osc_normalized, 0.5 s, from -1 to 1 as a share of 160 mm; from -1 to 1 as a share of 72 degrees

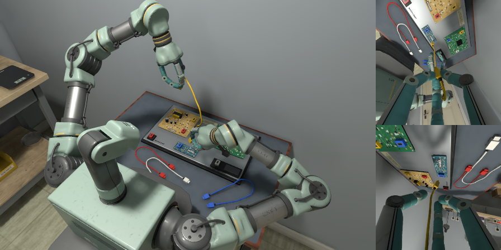R 425 -34 1015, 27 67 -69, -85 50 14, 18, tips 0 -34 147, 8 4 147, -7 4 147. L 461 53 1227, 1 -37 -93, 100 1 0, 5, tips 0 12 148, 6 -8 146, -6 -8 146. Base. Camera -172 -312 1744, 63 33 -71, 47 -88 1

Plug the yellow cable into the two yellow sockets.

[0.128, 0.012, -0.006, 0.000, -0.010, 0.066, 0.77, 0.000, 0.000, 0.000, 0.000, 0.000, 0.000, 0.000, 0.000, 0.000, 0.229, 0.036, 0.031, 0.005, -0.004, 0.215, 0.59, 0.000, 0.000, 0.000, 0.000, 0.000, 0.000, 0.000, 0.000, 0.000, 0.000, 0.000, 0.000]
